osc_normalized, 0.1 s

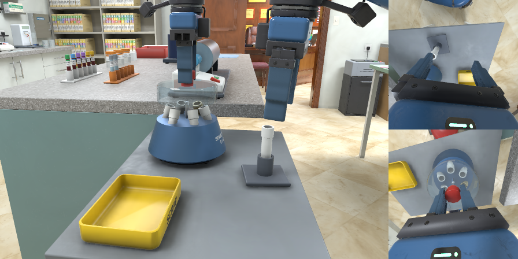R 607 43 176, 1 0 -100, 23 -97 0, 35. L 399 161 162, 6 -1 -100, 0 100 -1, 94. Base. Camera 345 634 271, 37 -88 -31, -92 -38 0

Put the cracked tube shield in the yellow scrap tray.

[-0.046, -0.085, 0.026, 0.000, -0.001, -0.027, 1.00, 0.000, 0.000, 0.000, 0.000, 0.000, 0.000, -1.00, 0.000, 0.000, 0.000]
